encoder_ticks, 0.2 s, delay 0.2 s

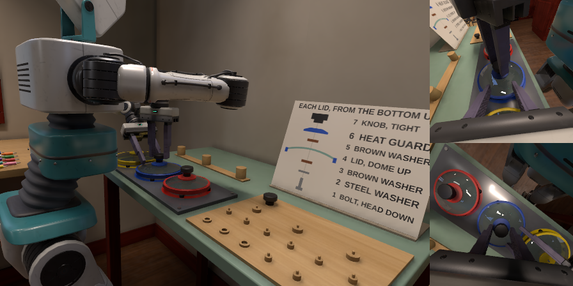R joints 87 22 -84 123 91 -96 -103, 305 -43 76, 0 -1 -100, -41 91 -1, 48. L joints 64 58 -85 130 95 -40 -35, 310 17 45, -5 -77 -64, -100 6 0, 60. Torso joints 360. Base. Camera -190 -850 308, 67 71 -19, 73 -68 4
3041,2295,1094,3451,3081,955,876,48,2775,2711,1083,3527,3127,1589,1654,60,360,0,0,2048

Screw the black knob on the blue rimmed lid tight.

3030,2298,1092,3454,3066,956,297,31,2768,2707,1074,3522,3109,1593,1655,60,365,0,0,2048
